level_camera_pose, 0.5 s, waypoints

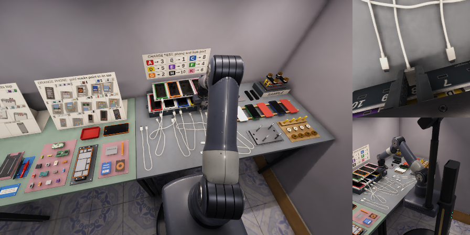R 160 699 615, 0 100 -1, -98 0 -19, 15. Base. Head -11 52. Camera 735, 0 79 61, 100 0 0
R540675404500600499402500481015 B500500500 E500500

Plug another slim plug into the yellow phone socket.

R540674403500600499402500481030 E496498
